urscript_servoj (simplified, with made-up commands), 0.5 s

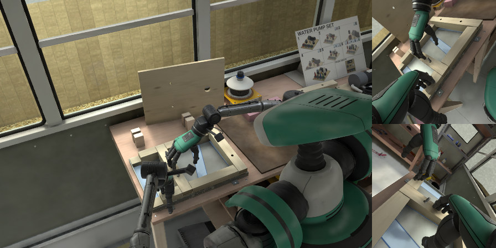R joints 94 29 -82 97 87 -53 -6, 515 71 52, 5 9 -99, 31 95 10, 74, tips 15 2 124, 21 91 126, 4 93 125, -13 91 121, -28 93 108. L joints 94 84 -76 130 94 -69 9, 407 227 66, -19 6 -98, -76 62 18, 82, tips 15 1 125, 21 -95 126, 4 -97 125, -13 -95 121, -28 -95 107. Torso joints 187. Base. Camera -221 646 950, 62 -50 -60, -66 -75 -6
right: servoj([1.6333, 0.5113, -1.4226, 1.6938, 1.5229, -0.9222, -0.1130])
right: rq_move(58)
right: set_thumb([0.015, 0.002, 0.124])
right: set_index([0.021, 0.091, 0.126])
right: set_middle([0.004, 0.093, 0.125])
right: set_ring([-0.013, 0.091, 0.121])
right: set_little([-0.028, 0.093, 0.108])
left: servoj([1.6474, 1.4600, -1.3250, 2.2702, 1.6412, -1.2101, 0.1543])
left: rq_move(38)
left: set_thumb([0.015, 0.001, 0.125])
left: set_index([0.021, -0.095, 0.126])
left: set_middle([0.004, -0.097, 0.125])
left: set_ring([-0.013, -0.095, 0.121])
left: set_little([-0.028, -0.095, 0.107])
set_torso([0.187])
set_base([0.000, 0.000, 0.0000])

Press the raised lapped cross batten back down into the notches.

right: servoj([1.6863, 0.5232, -1.4095, 1.7044, 1.5698, -0.9668, -0.1058])
right: rq_move(56)
right: set_thumb([0.015, 0.001, 0.124])
right: set_middle([0.004, 0.091, 0.126])
right: set_ring([-0.013, 0.092, 0.121])
right: set_little([-0.028, 0.094, 0.107])
left: servoj([1.6619, 1.4468, -1.3070, 2.2592, 1.6661, -1.2540, 0.1617])
left: rq_move(43)
left: set_thumb([0.015, 0.002, 0.124])
left: set_index([0.021, -0.094, 0.126])
left: set_middle([0.004, -0.093, 0.125])
left: set_little([-0.027, -0.095, 0.107])
set_torso([0.188])
set_base([0.000, 0.000, 0.0002])
